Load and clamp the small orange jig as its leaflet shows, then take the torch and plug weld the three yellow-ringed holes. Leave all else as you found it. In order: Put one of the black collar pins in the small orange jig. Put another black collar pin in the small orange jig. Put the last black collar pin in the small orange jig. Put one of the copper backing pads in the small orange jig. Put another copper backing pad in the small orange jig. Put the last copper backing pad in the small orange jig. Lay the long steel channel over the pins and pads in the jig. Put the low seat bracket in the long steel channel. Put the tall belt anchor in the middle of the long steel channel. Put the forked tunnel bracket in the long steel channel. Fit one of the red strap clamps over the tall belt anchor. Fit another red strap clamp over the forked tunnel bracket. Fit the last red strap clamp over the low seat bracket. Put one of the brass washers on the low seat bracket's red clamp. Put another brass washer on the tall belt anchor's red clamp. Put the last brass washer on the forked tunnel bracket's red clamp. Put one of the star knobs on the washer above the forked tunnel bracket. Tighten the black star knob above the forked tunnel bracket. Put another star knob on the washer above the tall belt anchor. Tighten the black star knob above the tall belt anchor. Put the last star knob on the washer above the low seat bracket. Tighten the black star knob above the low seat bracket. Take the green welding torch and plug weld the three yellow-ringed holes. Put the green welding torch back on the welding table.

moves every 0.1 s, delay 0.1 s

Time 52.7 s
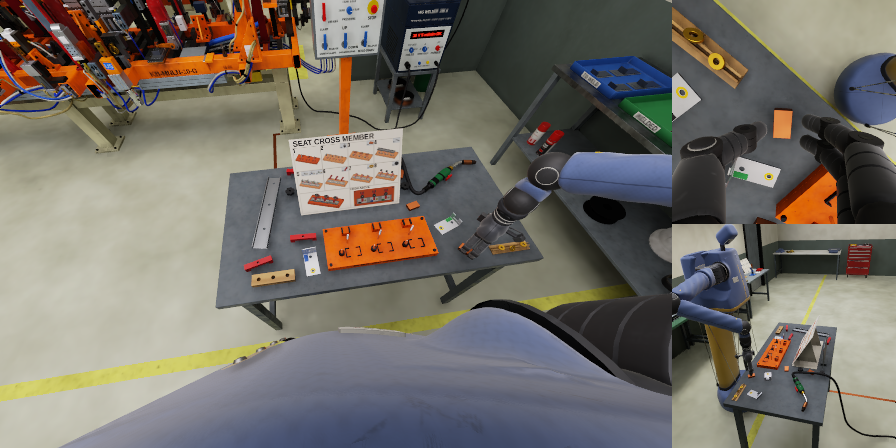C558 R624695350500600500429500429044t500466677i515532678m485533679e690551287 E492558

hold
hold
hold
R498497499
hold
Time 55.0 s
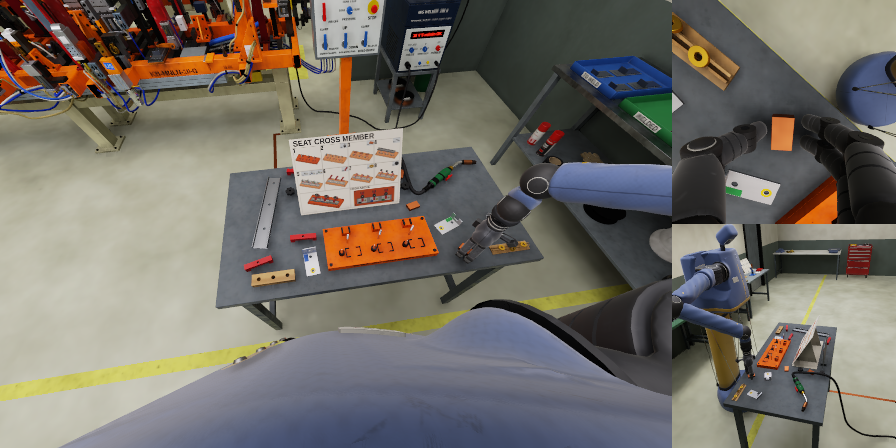C558 R624704349500600500429500429044t500466677i515532678m485533678e689555289 E492558

Rt500505500i500495500m500494500
Rt500505500i500495500m500494500
Rt500505500i500495500m500494500
Rt500505500i500495500m500494500
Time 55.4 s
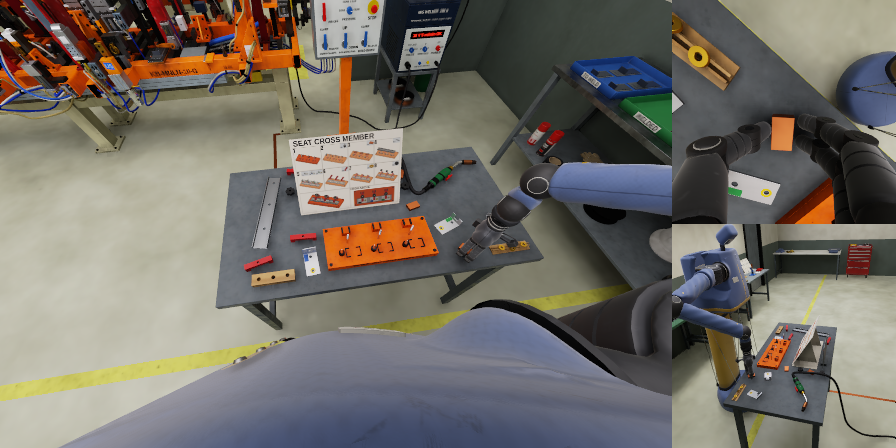C558 R624704349500600500429500429031t500472677i515526678m485525679e689555289 E492558

Rt500499500i500495500m500494500
Rt500501499i500499499m500498499
Rt500507498i500496499m500495498
Rt500514496i500493498m500492497
Rt500517494i500490497m500489496
Rm500488496
Ri500489497
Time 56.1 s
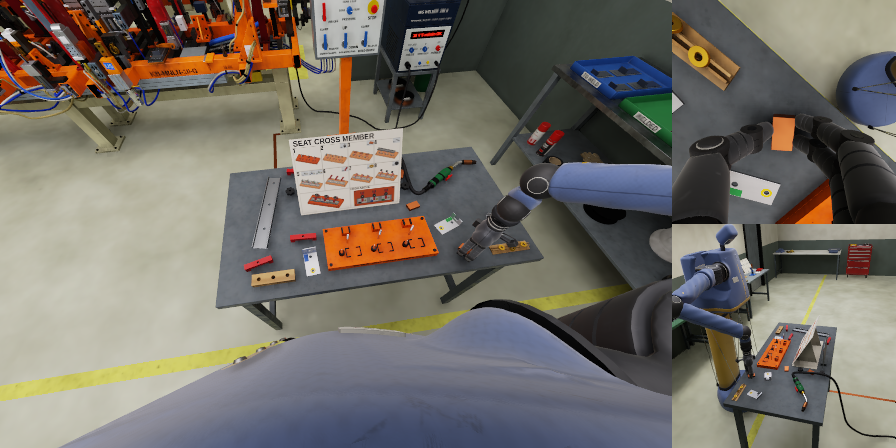C558 R624704349500600500429500429025t500475677i515523678m485522678e689555289 E492558

Rt500515495i500489496
hold
hold
R499488499
R497478499500498500500
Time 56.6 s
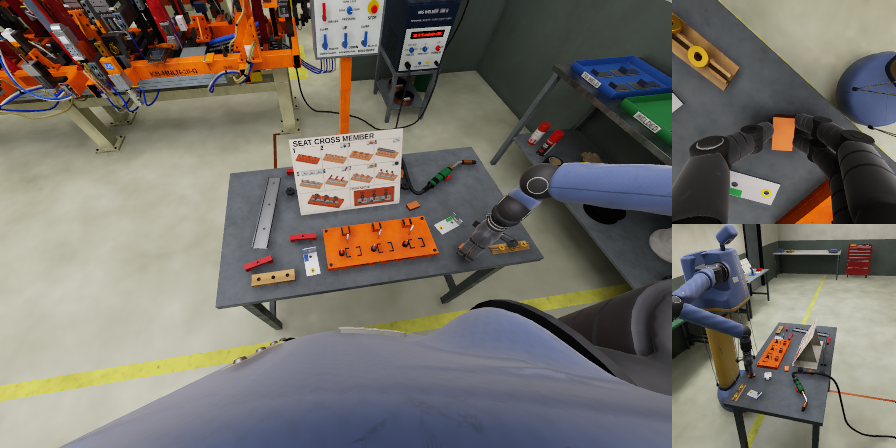C558 R624704349500600500429500429024t500475676i515523678m485522678e689555289 E492558

R485476501500492501500
R471480503500484502500
R457485505500477502500
R449489506500472503500
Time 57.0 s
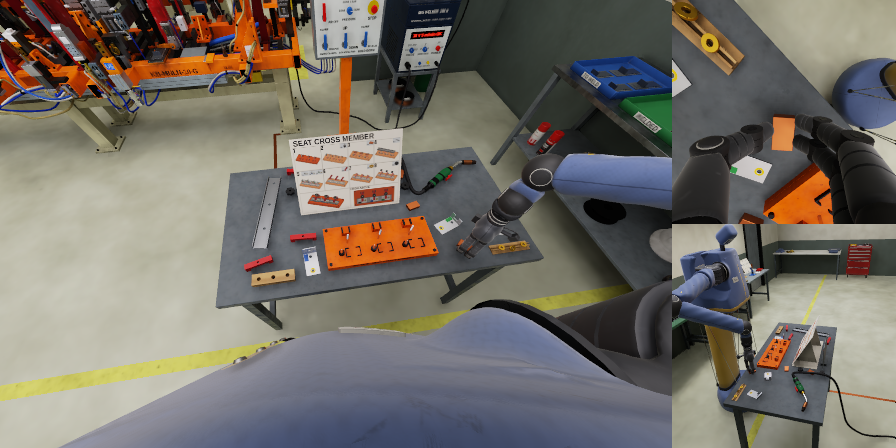C558 R618696350498600500438499421024t500475676i515523678m485522678e689554290 E492558

R443490507500468503500e484501542
R442490506501467504500e480498544
R445490505502469504500
R451492504502473504500
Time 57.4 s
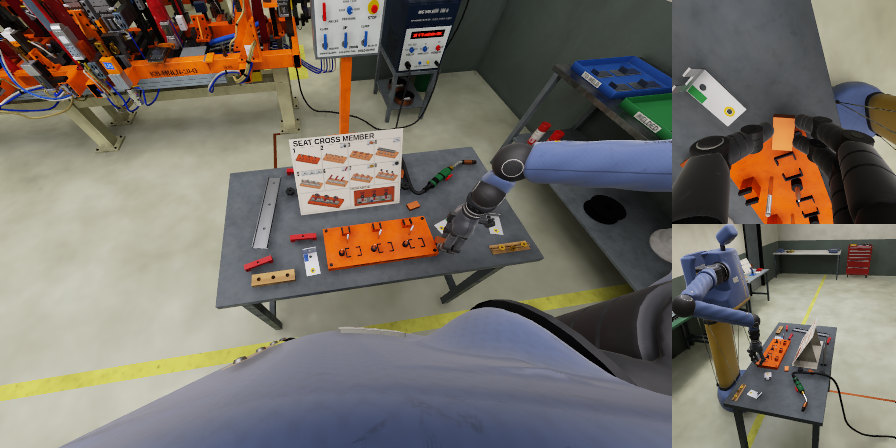C558 R596692353494600499478498402024t500475676i515523678m485522678e682554307 E492558

R459496503501478503500
R469501503501483502500
R482507501501490502500
R493510499
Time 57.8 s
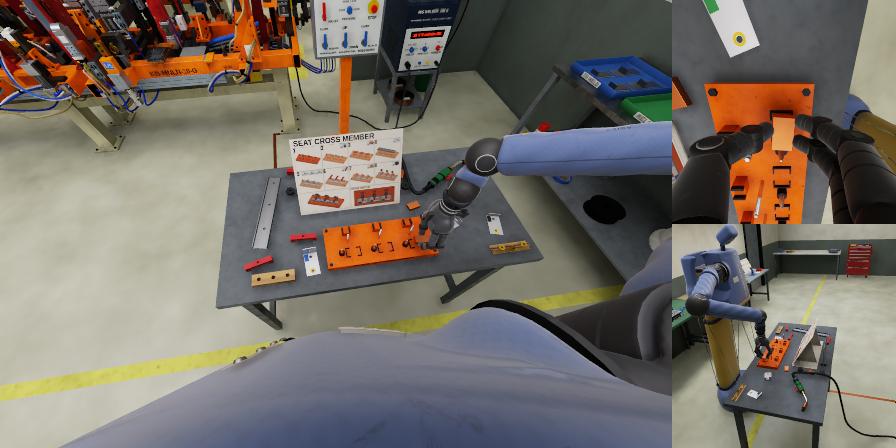C558 R578691355491600498511499401024t500475676i515523678m485522678e675555321 E492558

R499506499
hold
hold
hold
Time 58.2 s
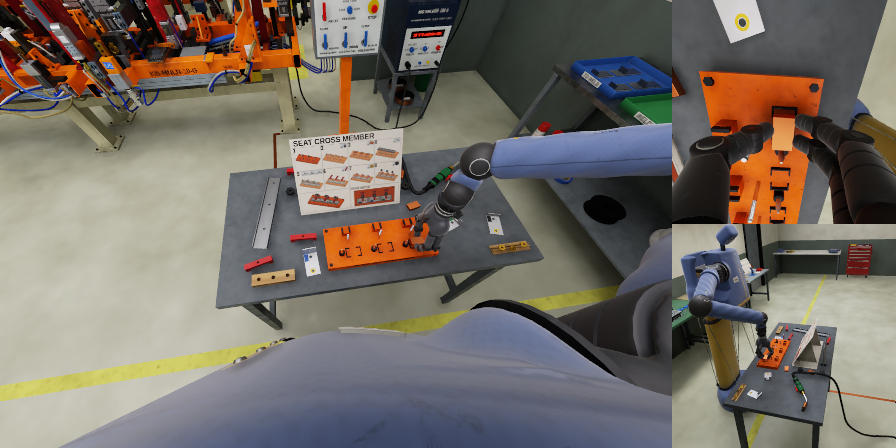C558 R577694355490599498515500401024t500475676i515523678m485522678e674557322 E492558

hold
R500499499499499500500e500498500
R501501499499498501500e500497499
R500503500e499501499
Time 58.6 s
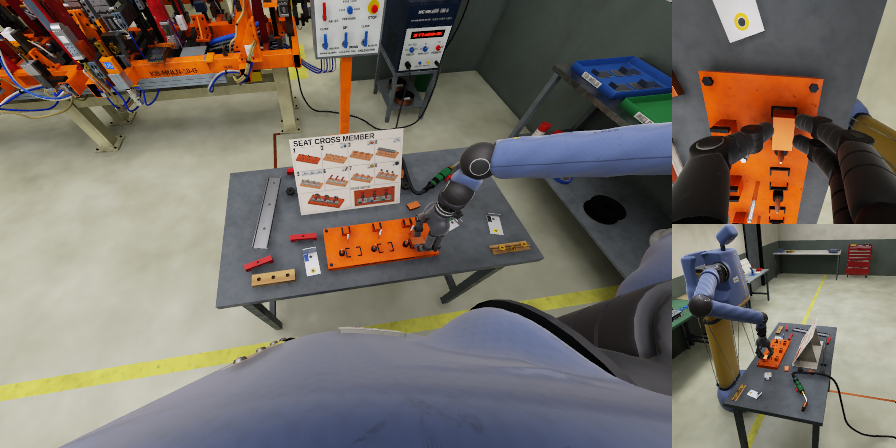C558 R577694355489599497516499401024t500475676i515523678m485522678e674556323 E492558

R500504499
R501502499
R502499499
R501499499500500499500
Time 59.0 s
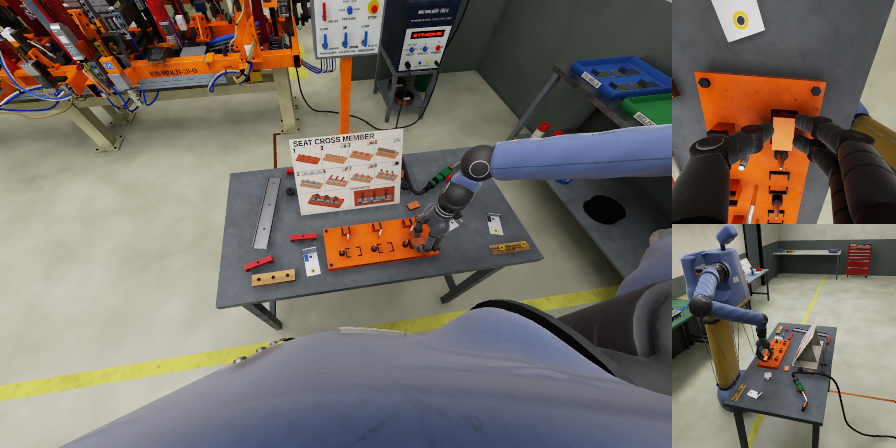C558 R578696355489599497516499401024t500475676i515523678m485522678e674557322 E492558

R499499499500500497500
R498499499500500495500
R498500499501500494500
R498500498501500493500
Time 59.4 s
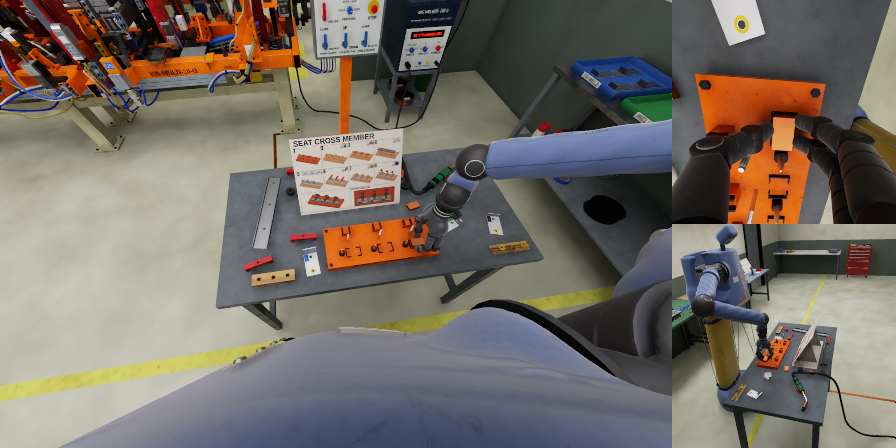C558 R578697355493600497516498401024t500475676i515523678m485522678e672557325 E492558

R498500498501500493500
R498499499501500495500
hold
hold
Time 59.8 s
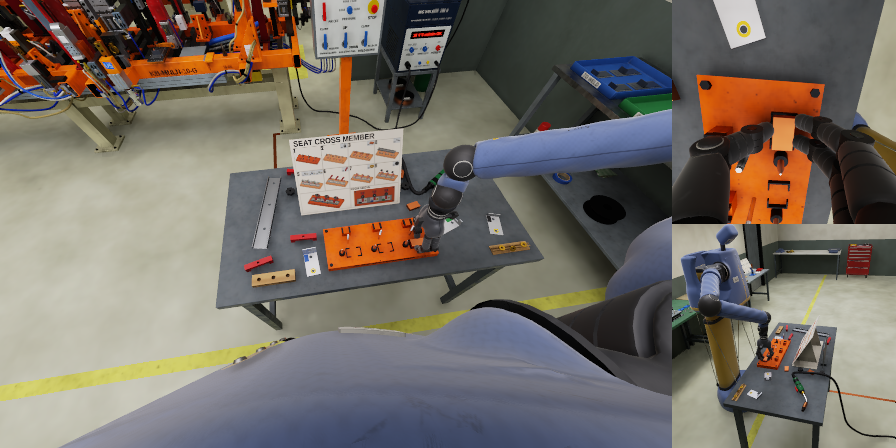C558 R578697355501600499516499401024t500475676i515523678m485522678e667558332 E492558

R500499499t500511497i500492498m500490497
Rt500504499i500497499m500497499
Rt500499500i500501500m500501500
Rt500498500i500502500m500502500
Rt500497500i500503500m500503500
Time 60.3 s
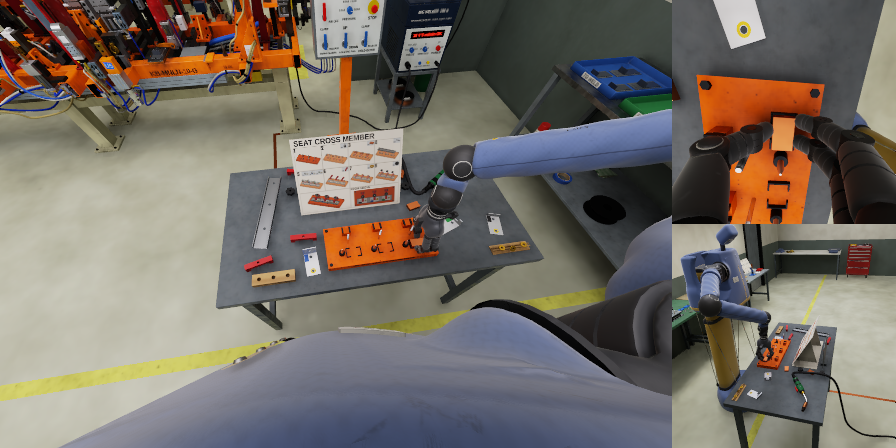C558 R578698355501600499516499401026t500474677i515524678m485523679e667558332 E492558

Rt500496500i500504500m500504500
Rt500496500i500505500m500506500
Ri500503500m500504500
Ri500502500
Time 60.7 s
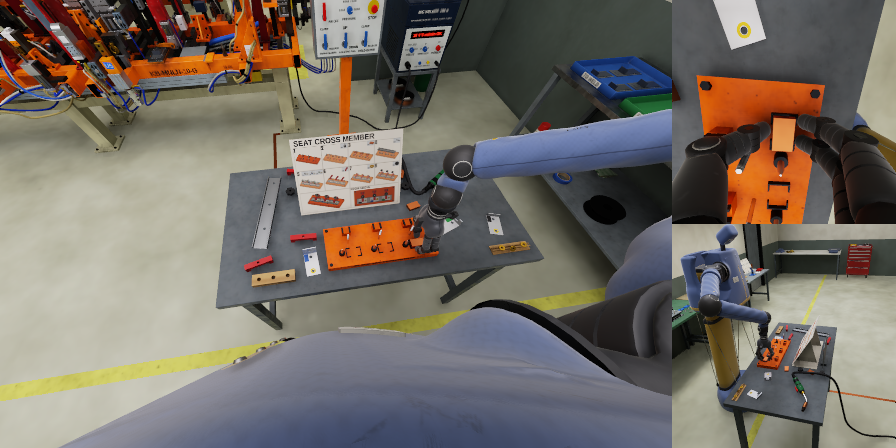C558 R578698355501600499516499401035t500470677i515528678m485527679e667558332 E492558

hold
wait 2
R499486499t500497500i500503500m500503500
R500474501
R501470516500498500500e505484496
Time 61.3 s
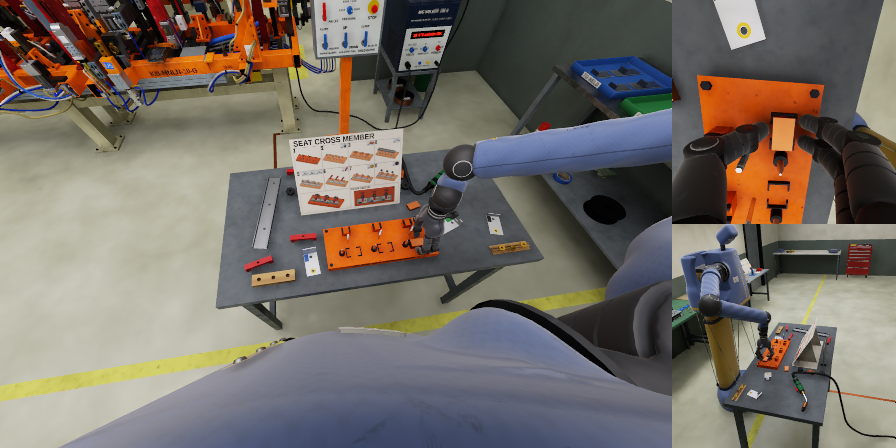C558 R578696355501600499516499401039t500468677i515530678m485530679e667557332 E492558

R503475533500495500500e499483503
R504486551500493500500
R506498561500492500500
R506505565500492500500
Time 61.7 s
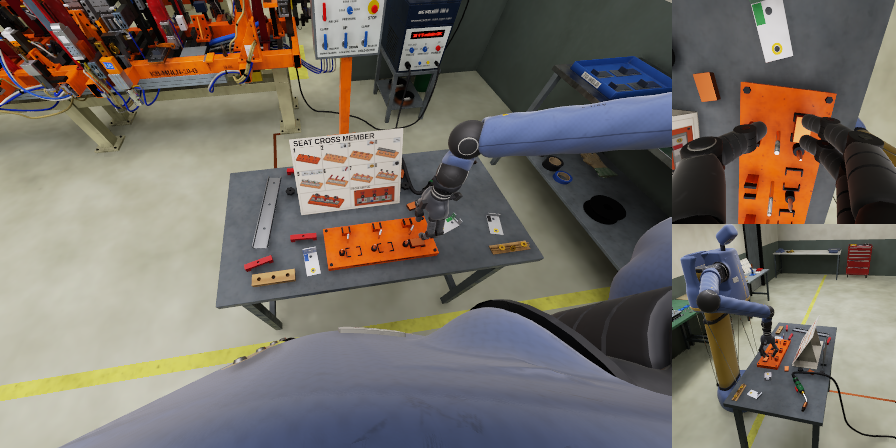C558 R579686368501600499522499402044t500466677i515532678m485532679e666551333 E492558

R506506563501492500500e482499521
R505507556502493500500e482499520
R504508546502494500500e485503516
R503512526502496500500e490508510
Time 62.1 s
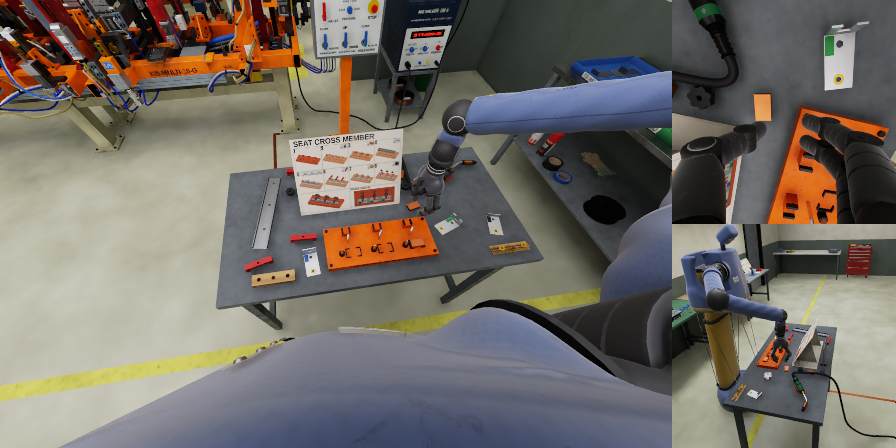C558 R582690394500600499533499406044t500466677i515532678m485532679e659551341 E492558

R501513510e495508505
R500509501
hold
hold
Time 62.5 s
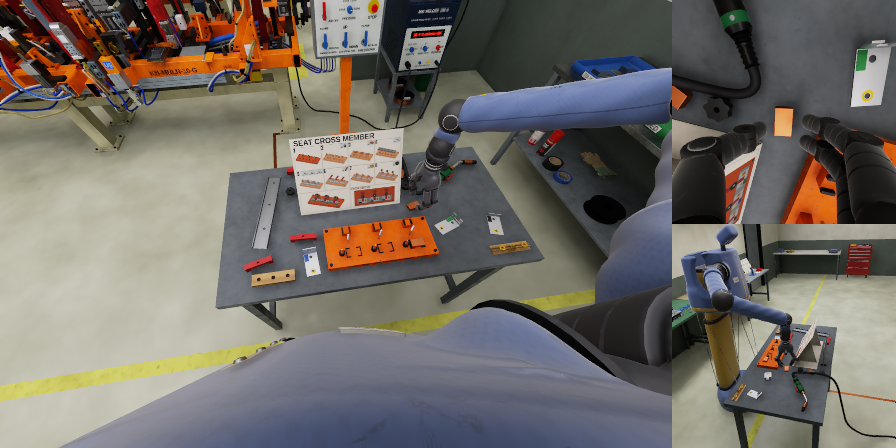C558 R583694401500600500537500407044t500466677i515532678m485532679e656552345 E492558

hold
hold
R500506499e497502502
R502513500500499500500
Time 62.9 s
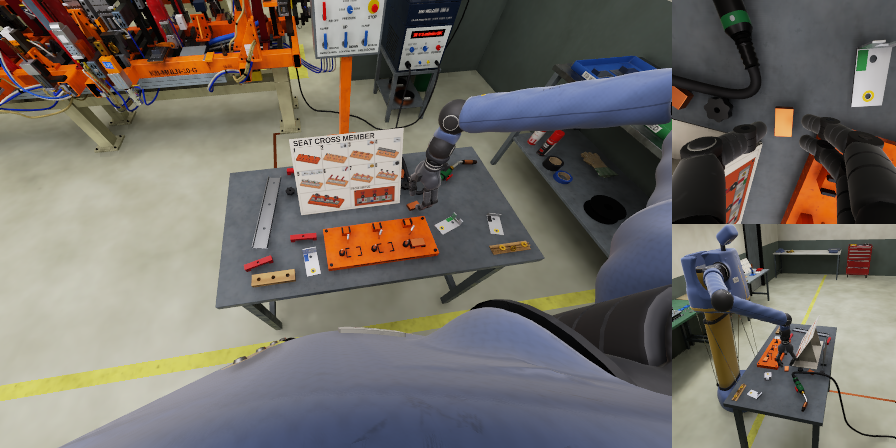C558 R583694402500600500536500407044t500466677i515532678m485532679e656552345 E492558

R501517500
R500518499
R499513500
R499509499
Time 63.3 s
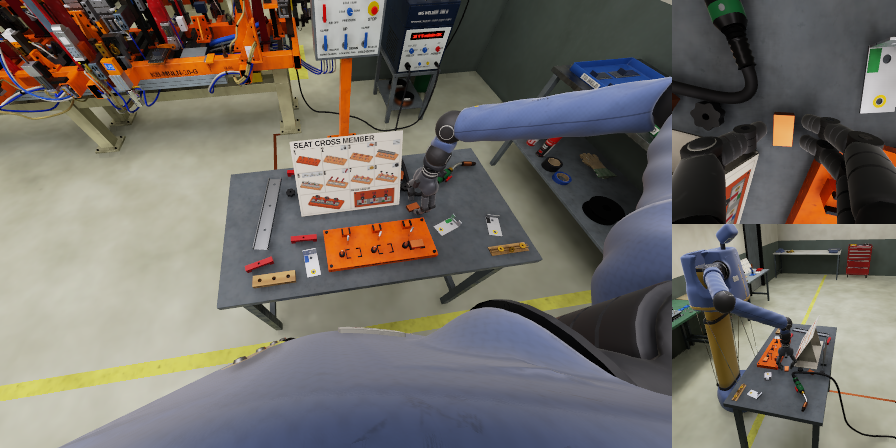C558 R584704402500600500537500407044t500466677i515532678m485532679e654557346 E492558

hold
R500501498
Rm500501500
hold
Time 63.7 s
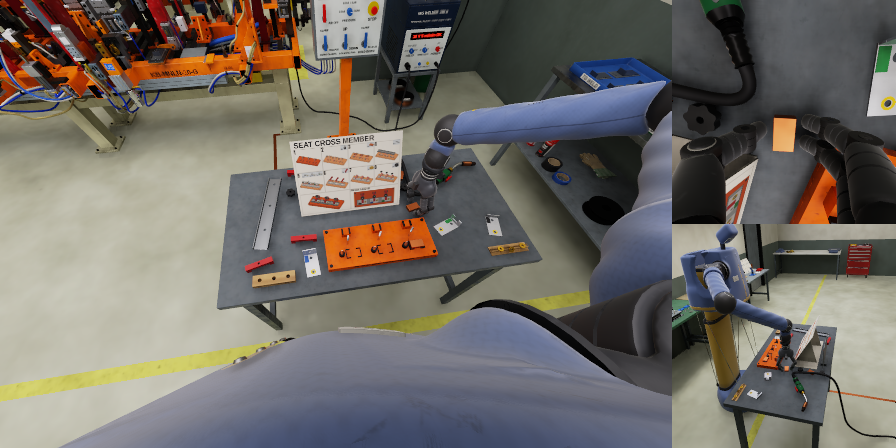C558 R584706402500600500537500407043t500466677i515532678m485532678e653559347 E492558

Ri500501500m500501500
R500499499
R500497499
Rm500501500
R499497499
hold
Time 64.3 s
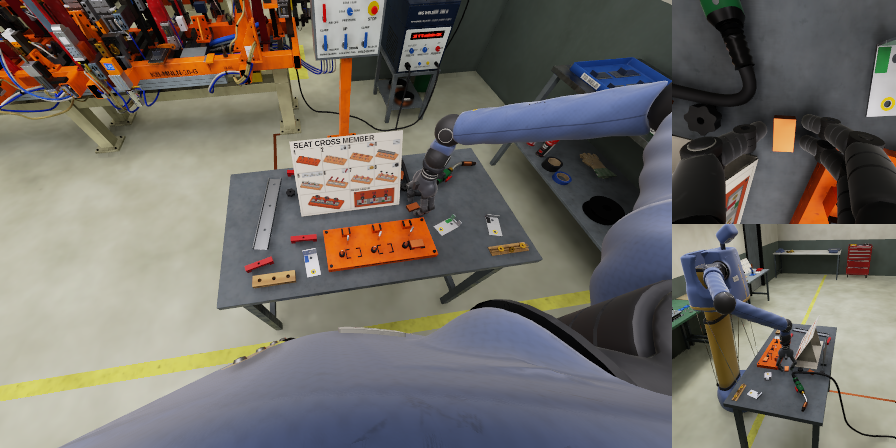C558 R584706402500600500537500407044t500466677i515532678m485533678e654559346 E492558

hold
Rt500505500i500496500m500496500
Ri500495500m500495500
Rt500505500
Rt500505500i500495500m500495500
Rt500505500i500495500m500495500
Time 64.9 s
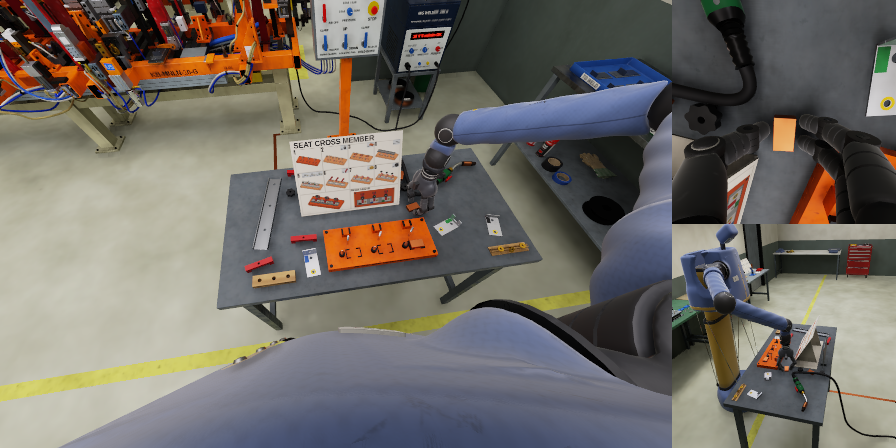C558 R584706402500600500537500407036t500470677i515528678m485529678e654559346 E492558

Rt500505500m500495500
Rt500505500i500495500m500495500
Rt500501500i500499500m500499500
Rt500506498i500496499m500496499
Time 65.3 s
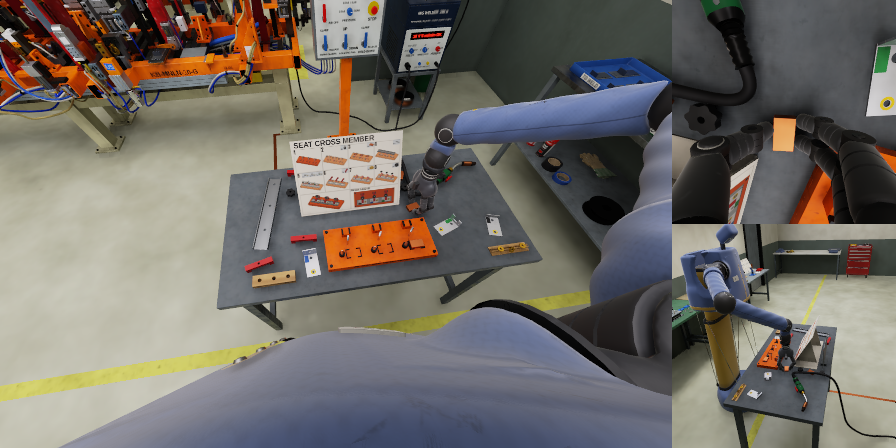C558 R584706402500600500537500407026t500476677i515524678m485524678e654559346 E492558

Rt500512495i500492497m500492497
Rt500515494i500489496m500489496
hold
Rt500514495i500488497m500488497
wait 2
R499486499
R499472498
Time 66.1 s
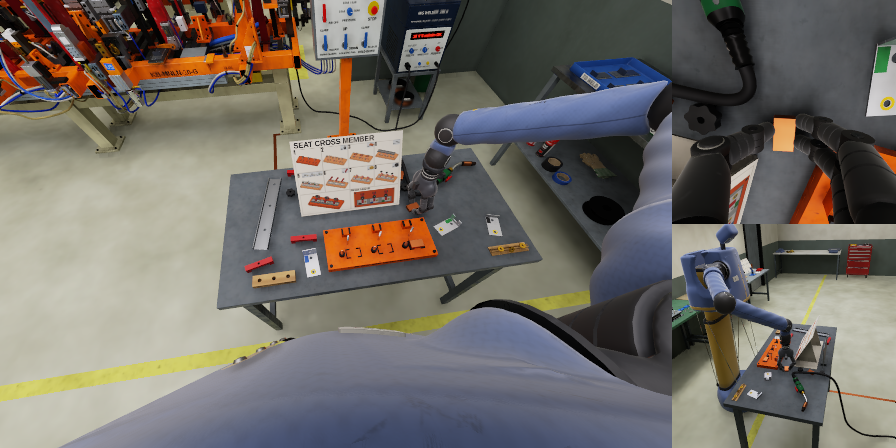C558 R584706402500600500537500407024t500476676i515523678m485524678e654559346 E492558

R496459494e509481493
R492455488500501501500e509480492
R481460473499503501500
R471469459499506502500
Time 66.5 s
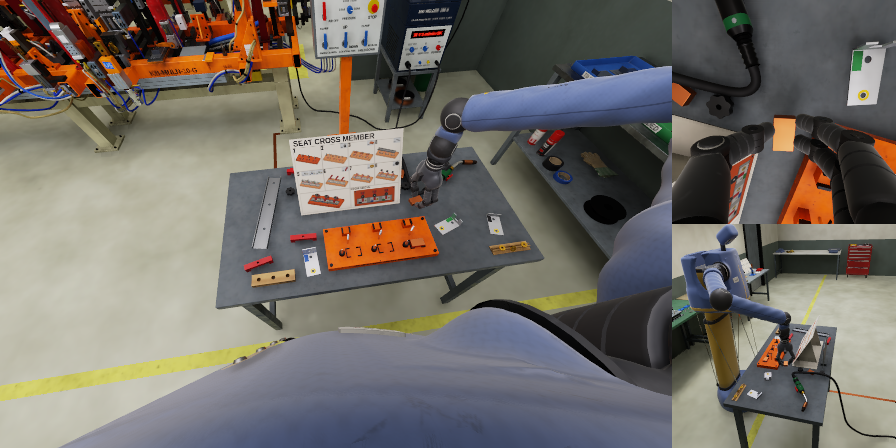C558 R582690400499600501537501407024t500476676i515523678m485524678e657550343 E492558

R464483448498507503500
R462487446498507503500e503502497
R461489444498507503500e499501501
R461490444498507503500e497502503
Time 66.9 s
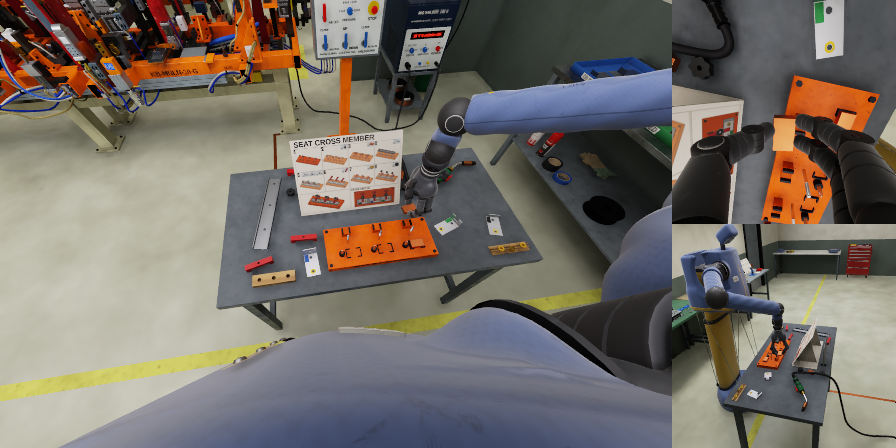C558 R569682381496600500528501404024t500476676i515523678m485524678e660550340 E492558

R462492445498507503500
R463495448498507503500
R471510458498505503500
R480522472499503502500
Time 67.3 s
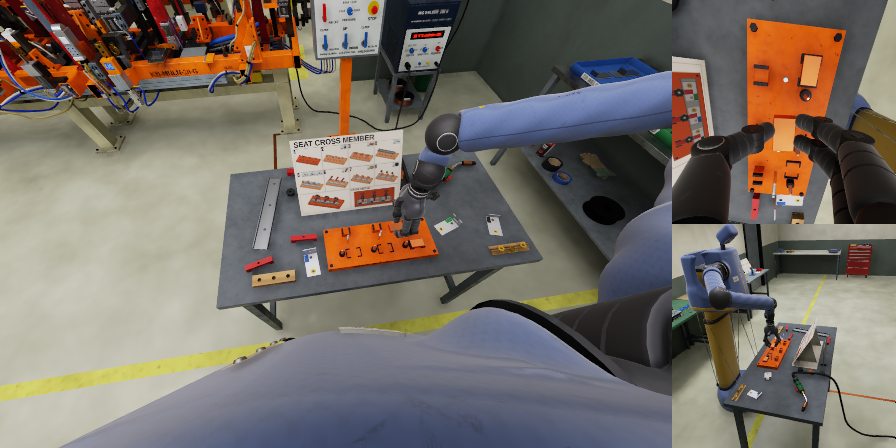C558 R554680359492600499518501402024t500476676i515523678m485524678e657551344 E492558

R490529485499502501500e495519504
R495528494e497516502
R498523498e500514499
R499517498500500501500e502512496
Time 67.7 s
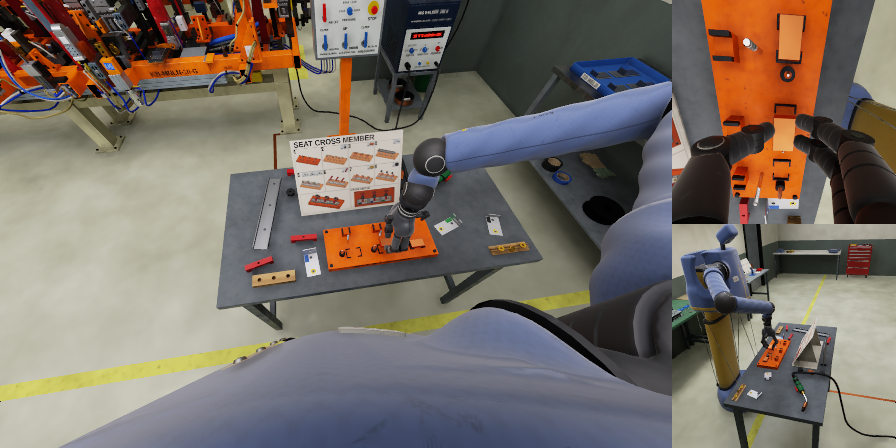C558 R548691351491600498514500401024t500476676i515523678m485524678e653559347 E492558

R500509499e502506496
hold
R499498499
hold
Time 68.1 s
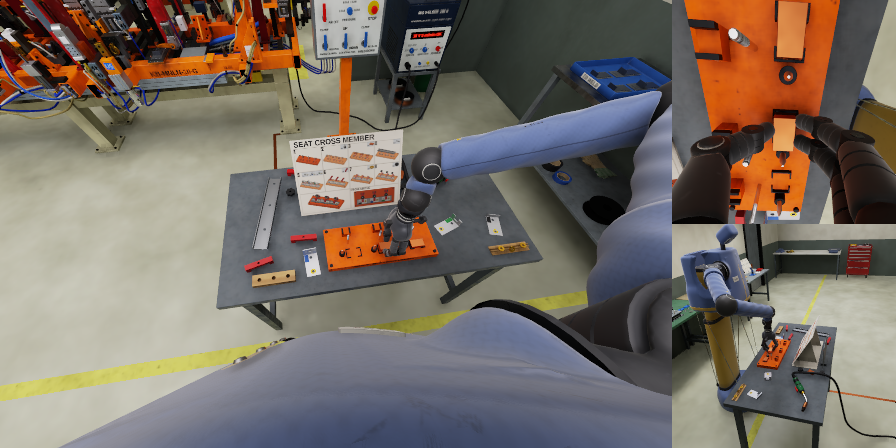C558 R548696351490599498514500401024t500476676i515523678m485524678e652562347 E492558

hold
R498498498
R498499498499500501500
R498501499
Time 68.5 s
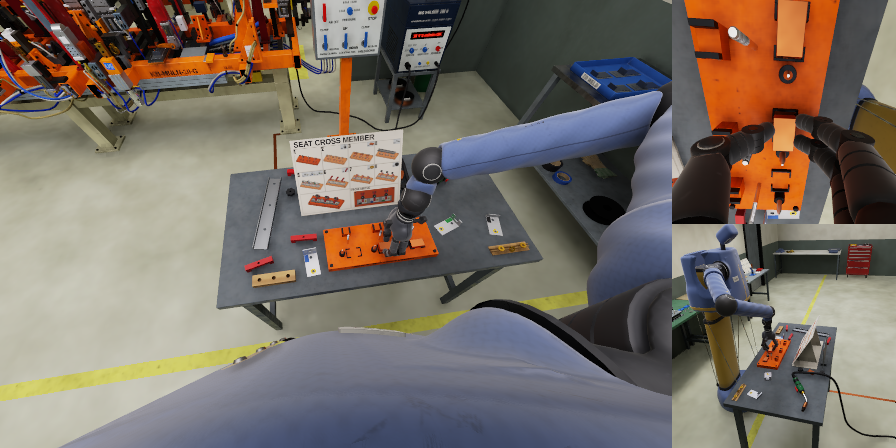C558 R548696351490599498514500401024t500476676i515523678m485524678e653562347 E492558

R499503499
R500503499
R502501499
R502499499500500499500
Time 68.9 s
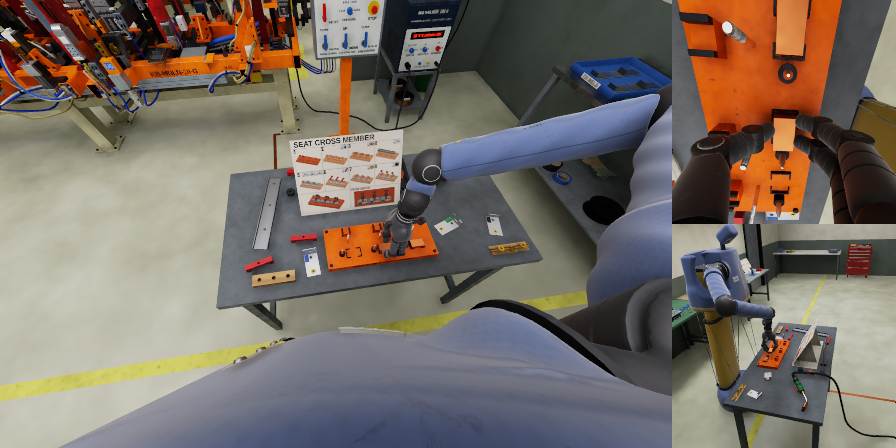C558 R548698351489599497514499401024t500476676i515523678m485524678e653563347 E492558

R500498499500500498500
R498499499500500496500
R497500499501500493500
R497500499501500492500
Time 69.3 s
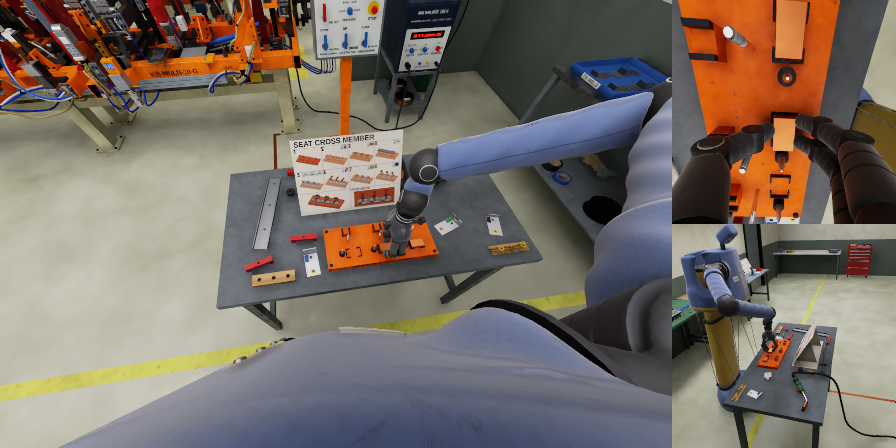C558 R548698351493600497514498401024t500476676i515523678m485524678e651563349 E492558

R498500499501500493500
R499499499501500495500
hold
hold
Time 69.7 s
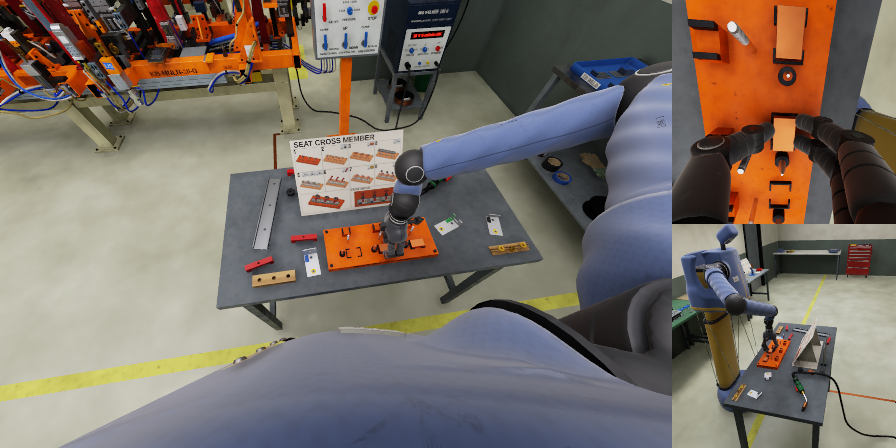C558 R548698351501600499514498401024t500476676i515523678m485524678e643563355 E492558

hold
R499499499t500507498i500494498m500494498
Rt500500501i500499500m500499500
Rt500499500i500502500m500502500
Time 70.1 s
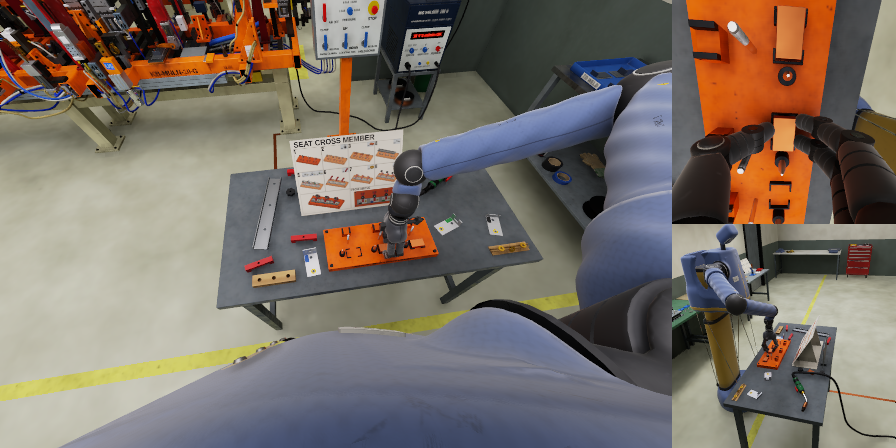C558 R548699351501600499514498401025t500476677i515524678m485524678e642563356 E492558

Rt500498500i500503500m500503500
Rt500497499i500504500m500504500
Rt500495500i500504500m500504500
hold
Rt500497500
